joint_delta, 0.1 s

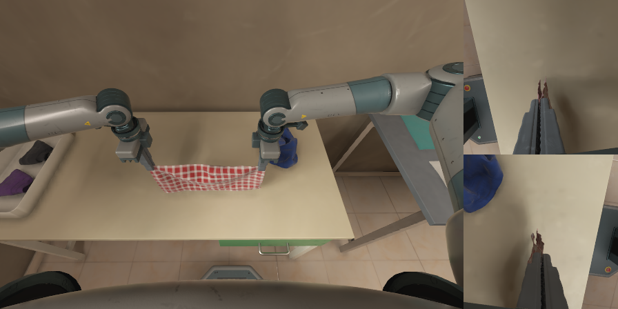R joints 82 31 -102 118 -103 79 -1, 489 -100 1035, -1 0 -100, -100 0 1, 2. L joints 71 55 -87 121 -106 85 -24, 490 281 1034, -1 0 -100, 100 0 -1, 2. Torso joints 909. Base. Head 0 55. Camera 128 3 1623, 57 0 -82, 0 -100 0

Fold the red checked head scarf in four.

R512561488544519496478499 L501455500530510526571501 B500500500 E501500
